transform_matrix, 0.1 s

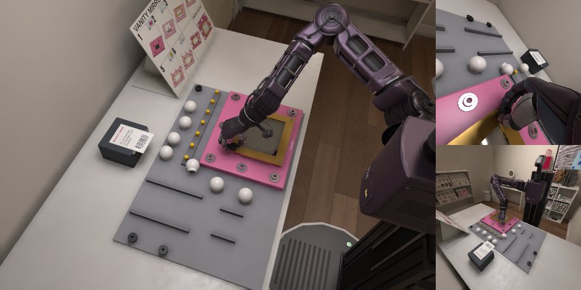R 486 -91 65, -10 -4 -99, 91 41 -11, 19, tips 11 23 104, 21 54 105, 5 54 105, -8 36 47, -18 35 43. Base. Camera 369 517 943, 15 -55 -82, -95 -32 4
matrix: -0.410 0.906 -0.101 0.486 0.912 0.408 -0.039 -0.091 0.006 -0.108 -0.994 0.065; gripper: 0.019; thumb: 0.011 0.023 0.104; index: 0.021 0.054 0.105; middle: 0.005 0.054 0.105; ring: -0.008 0.036 0.047; little: -0.018 0.035 0.043
base: 0.000 0.000 0.000

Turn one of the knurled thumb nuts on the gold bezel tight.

matrix: 0.022 0.994 -0.107 0.486 1.000 -0.022 0.001 -0.091 -0.001 -0.107 -0.994 0.065; gripper: 0.004; thumb: 0.015 0.035 0.101; index: 0.019 0.046 0.103; middle: 0.005 0.049 0.103
